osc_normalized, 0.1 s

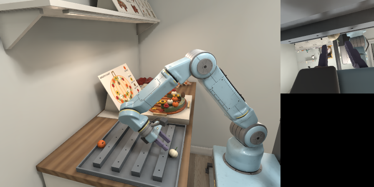R 394 219 924, -74 0 -67, 0 -100 0, 42. Base. Camera 291 802 1363, 30 -89 -34, -95 -31 -4

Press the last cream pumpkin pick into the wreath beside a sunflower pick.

[-0.047, 0.002, -0.060, 0.000, 0.001, 0.036, -0.17, 0.000, 0.000, 0.000]
